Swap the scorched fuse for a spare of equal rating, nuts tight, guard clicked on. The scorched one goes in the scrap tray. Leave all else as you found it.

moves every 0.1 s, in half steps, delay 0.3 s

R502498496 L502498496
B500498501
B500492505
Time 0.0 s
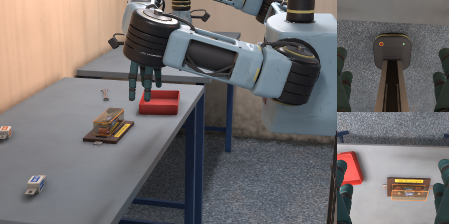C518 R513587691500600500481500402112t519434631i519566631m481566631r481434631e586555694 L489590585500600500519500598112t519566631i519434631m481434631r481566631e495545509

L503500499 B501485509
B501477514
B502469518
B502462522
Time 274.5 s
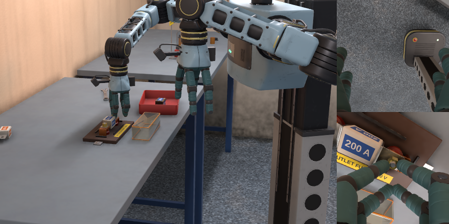C518 R462641696500600500473500596008t518489630i519513630m481506629r481494628e496561760 L517590559500600500476500597112t519566631i519434631m481434631r481566631e586561538

R487500518500360500500e503496504
R483500516500348500500t500499500i500501500m500501500e500498500
R480498512500342500500i500499500e497502496
R479498507500340500500e495502493
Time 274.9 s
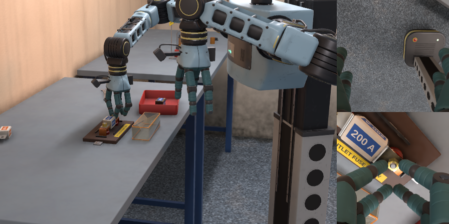C518 R461641698500600500442500581013t518486631i519515631m481508629r481492629e497561761 L517590559500600500476500597112t519566631i519434631m481434631r481566631e586560538

R477498502500340500500i500499500m500504501r500496501e492502489
R478500495500340500500t500499500i500501500m500506501r500495501e488498483
R479500492500348500500m500506502r500494502
R486500493500390500500r500496501
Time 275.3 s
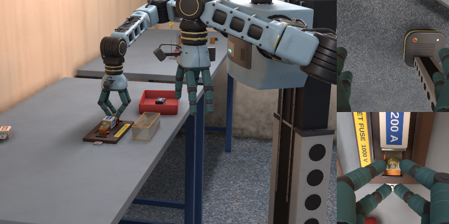C518 R458641699500600500400500509015t518485631i519516631m481509629r481491629e497561761 L517590559500600500476500597112t519566631i519434631m481434631r481566631e586560538

R494498495500436500500i500501501
Ri500503501
hold
R504500497500498500500i500504502
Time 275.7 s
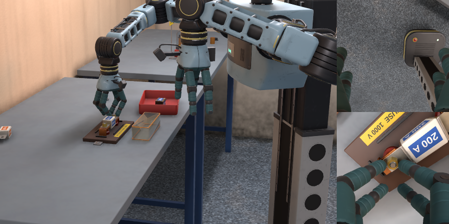C518 R454641699500600500426500433014t518484631i519514630m481515631r481485630e495561759 L517590559500600500476500597112t519566631i519434631m481434631r481566631e586560538

hold
Ri500505502
Rt500504500i500503501m500495500r500503500
hold
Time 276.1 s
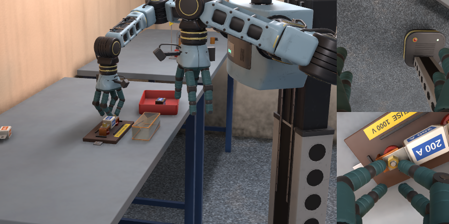C518 R453640699500600500434500425014t518484631i519514630m481515631r481484630e495561758 L517590559500600500476500597112t519566631i519434631m481434631r481566631e586560538

Rt500504500r500503500
Rt500504500m500495500r500503500
Rt500499500m500495500r500503501
Rm500495500r500503501
Rm500495500r500504501
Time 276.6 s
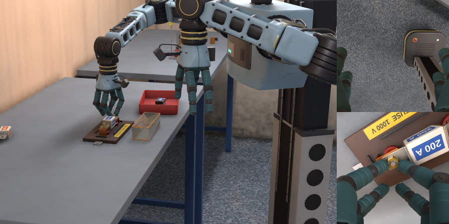C518 R453640699500600500434500425010t518487631i519514630m481511631r481487630e495561758 L517590559500600500476500597112t519566631i519434631m481434631r481566631e586560538

Rm500497500r500505500
Ri500503501r500506500
Rt500508497i500489496m500488494r500513494
Rt500524487i500467480m500466475r500534475
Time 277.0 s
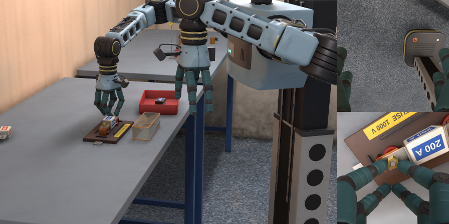C518 R453640698500600500434500425011t518486631i519514630m481505631r481490632e495561758 L517590559500600500476500597112t519566631i519434631m481434631r481566631e586560538

Rt500535475i500454458m500454451r500545452
R506500501500520500500t500536471i500453451m500454443r500546445
R511506505500554500500t500531475i500458456m500454444r500546446
R516506508500588500500
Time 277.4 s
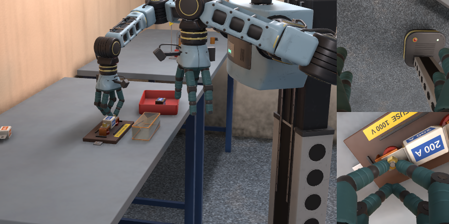C518 R453640698500600500434500425005t518490629i519510629m481504631r481494631e495561758 L517590559500600500476500597112t519566631i519434631m481434631r481566631e586560538

R521506508500610500500e505498507
R521506506500616500500
R521506502500614500500
R521504499501604498500
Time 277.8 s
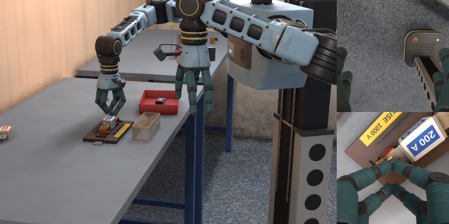C518 R455640699500600500415500447000t518493628i519506628m481503630r481495630e495561759 L517590559500600500476500597112t519566631i519434631m481434631r481566631e586560538

R519504498501596498500
R518504496501586498500
R516504495500580500500e500500500
R514506494500574500500e497498496
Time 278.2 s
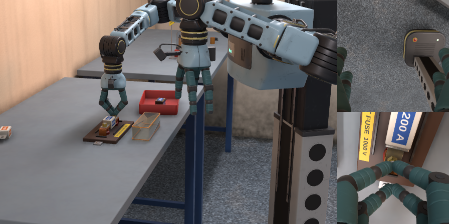C518 R457640700500600500400500505000t518493628i519506628m481503630r481495630e497561761 L517590559500600500476500597112t519566631i519434631m481434631r481566631e586560538

R513506496500568500500e497498496
R512506495501560498500e497498496
R512506495501554498500
R509506496499544497500
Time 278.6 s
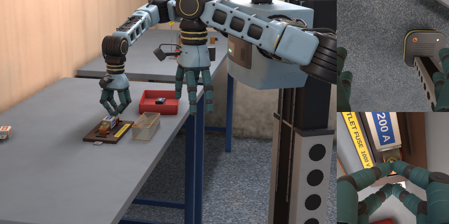C518 R459640699499600500411499546000t516493628i519507628m481503630r481495630e497561762 L517590559500600500476500597112t519566631i519434631m481434631r481566631e586560538

hold
hold
hold
R504506500
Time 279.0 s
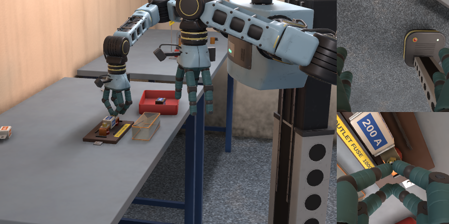C518 R460640698499600500427499568000t515493628i519507628m481503630r481495630e497561762 L517590559500600500476500597112t519566631i519434631m481434631r481566631e586560538

hold
Rt504532475m500454445r500545447
R504504500t503525483i500465470m500462463r500538464
Rt503507496i500488493m500488490r500513490
R503502499t502491502i500510502m500513500r500489500
R503500499t502487503i500513503m500516501r500486501
Rt502485504i500516504
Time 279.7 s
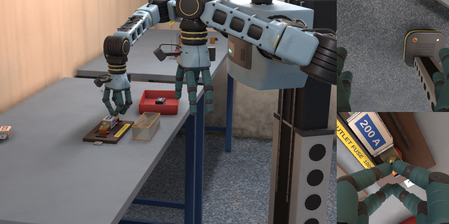C518 R461640698499600499429500571000t516492628i519507628m481504630r481495630e497561762 L517590559500600500476500597112t519566631i519434631m481434631r481566631e586560538

Ri500515504
R502498501t501498501i500507502
Rt500502500i500500501
Ri500497499
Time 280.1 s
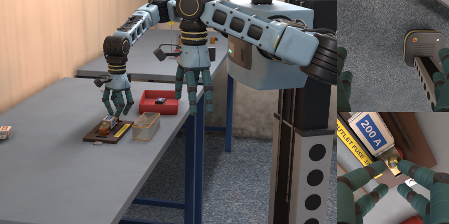C518 R461640698500600500430500571019t518481630i519516630m481516630r481484631e497561762 L517590559500600500476500597112t519566631i519434631m481434631r481566631e586560538

Ri500497499
hold
Ri500499500
R502496501t500505500i500495500m500496500r500505500
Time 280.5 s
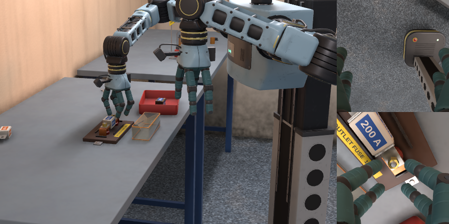C518 R461640698500600500430500571026t518480631i519522632m481519631r481481631e497561762 L517590559500600500476500597112t519566631i519434631m481434631r481566631e586560538

R502488501502500501500
R502476501i500495500m500496500
R502466501t500504499i500495499m500495499r500505499
R504454502t500501500i500499500m500500501r500501500
R504444502m500499500
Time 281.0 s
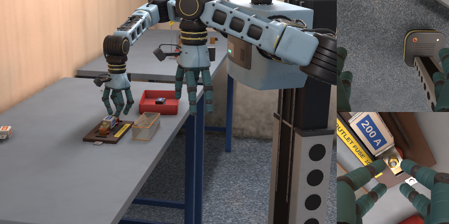C518 R461639698500600500430500571016t518484631i519517631m481517631r481484631e497561762 L517590559500600500476500597112t519566631i519434631m481434631r481566631e586560538

R502448501
R502466501
hold
hold
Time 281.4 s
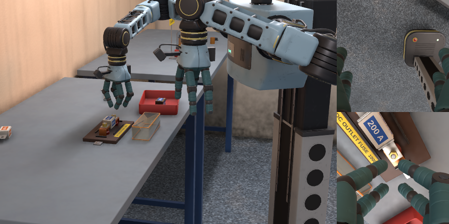C518 R461631698500600500430500571012t518486631i519514631m481515631r481486631e498559763 L517590559500600500476500597112t519566631i519434631m481434631r481566631e586560538

hold
hold
B503500500
B511499500
B519499500
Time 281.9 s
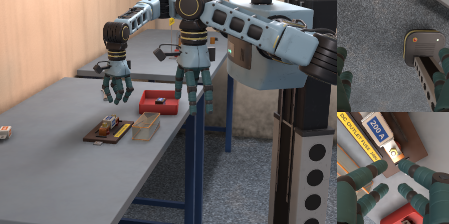C518 R461628698500600500430500571013t518486631i519515631m481515631r481486631e498558763 L517590559500600500476500597112t519566631i519434631m481434631r481566631e586560538

B519499500
hold
hold
R515492505
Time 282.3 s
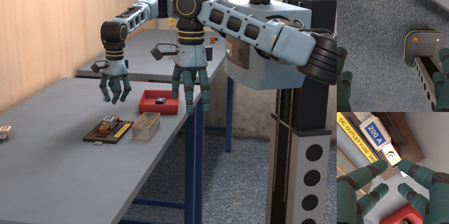C518 R458628697499600500430499571013t518486631i519515631m481514631r481486631e494558762 L514589558500600500476500597112t519566631i519434631m481434631r481566631e582560537

hold
hold
hold
hold
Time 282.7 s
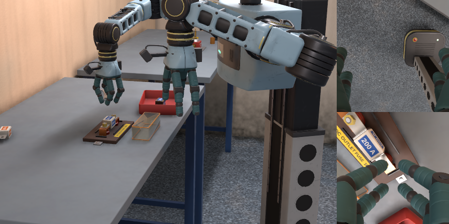C518 R454628697500600500430500572013t518486631i519515631m481514631r481486631e492558762 L511590557500600500476500597112t519566631i519434631m481434631r481566631e580561536

hold
hold
R501498525499488502500
R494500551497476501500
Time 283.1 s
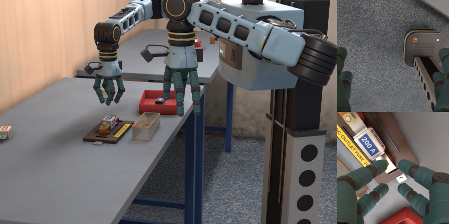C518 R454629697500600500430500571013t518486631i519515631m481514631r481486631e492558762 L510590557501600500476500597112t519566631i519434631m481434631r481566631e579560536

R488502586496468503500
R485500614496464503500
R483496635496464503500
R483494648499462502500
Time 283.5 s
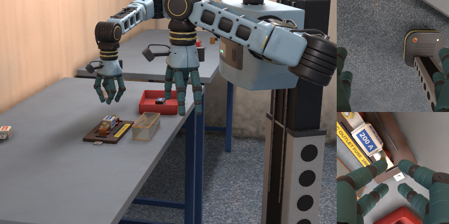C518 R454628700499600500426500568013t518486631i519515631m481514631r481486631e494558764 L511590557500600500476500597112t519566631i519434631m481434631r481566631e579560536

R482494655499462502500
R481496656499462502500
R480496656499464502500 L500500500
R480496656499464502500
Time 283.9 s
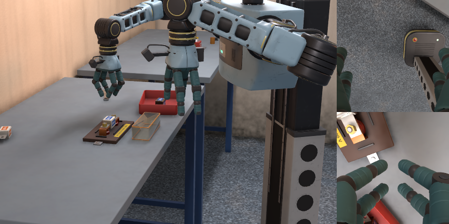C518 R451628719498600497414500552013t518486631i519515631m481514631r481486631e505561775 L511590558500600500476500597112t519566631i519434631m481434631r481566631e579560536

R481500656499462502500
R481504656499462502500
R482512650499462502500
R482518641499462502500
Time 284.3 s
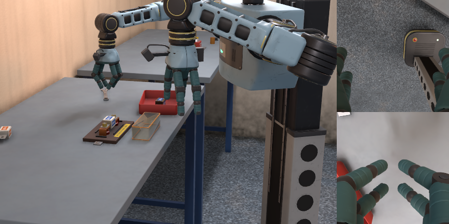C518 R447627744498600495406500533013t518486631i519515631m481514631r481486631e516564781 L510590558500600500476500597112t519566631i519434631m481434631r481566631e579560536

R483530622499464502500
R485540600500464500500
R490550569500464500500
R494552542500466500500
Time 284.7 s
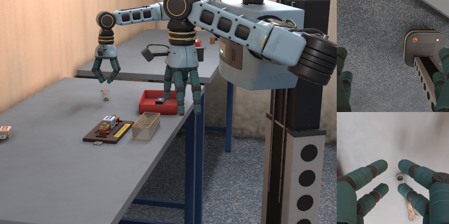C518 R444629769499600493401500512013t518486631i519515631m481514631r481486631e520565783 L510590558500600500476500597112t519566631i519434631m481434631r481566631e579560536

R498538521
R500520509499488502500
R501506503e495494497 Le498502499
hold
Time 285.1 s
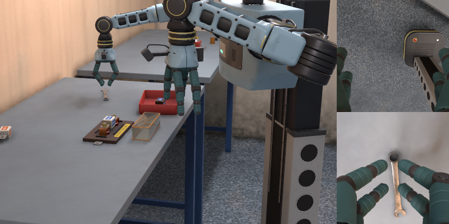C518 R442636782501600492400500492013t518486631i519515631m481514631r481486631e516566782 L510590558500600500476500597112t519566631i519434631m481434631r481566631e579560536

hold
hold
hold
hold
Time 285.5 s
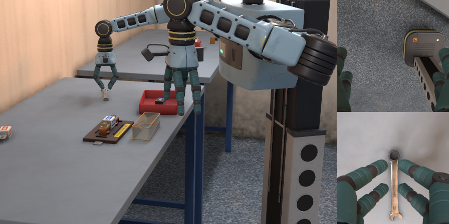C518 R441639784501600492401499487013t518486631i519515631m481514631r481486631e515565781 L510590558500600500476500597112t519566631i519434631m481434631r481566631e579561536

R501512498503498499500
R501526498
R501536498
R500536500500498500500
